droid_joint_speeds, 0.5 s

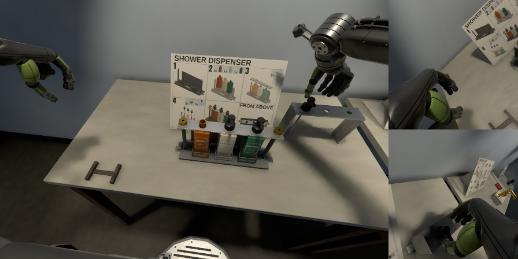R joints 115 36 -122 79 76 -85 101, 597 -330 220, 0 -1 -100, 48 -87 1, 47, tips 15 16 124, 22 78 126, 4 77 126, -13 78 122, -28 80 109. L joints 136 89 -107 118 92 -80 20, 398 380 309, 0 -1 -100, -99 17 0, 33, tips 15 -23 125, 23 -71 125, 7 -71 125, -10 -40 66, -21 -39 59. Torso joints 425. Base. Head 7 50. Camera 99 10 569, 64 8 -77, 12 -99 0

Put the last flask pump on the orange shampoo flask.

[-0.07, 0.01, 0.00, 0.00, -0.04, 0.06, 0.02, 0.51, 0.000, 0.000, 0.000, 0.000, 0.000, 0.000, 0.000, 0.000, 0.000, 0.000, 0.000, 0.000, 0.000, 0.000, 0.000, 0.00, 0.00, 0.00, 0.00, 0.00, 0.00, 0.00, 0.66, 0.000, 0.000, 0.000, 0.000, 0.000, 0.000, 0.000, 0.000, 0.000, 0.000, 0.000, 0.000, 0.000, 0.000, 0.000, 0.000, 0.000, 0.000, 0.000, 0.00, 0.00]
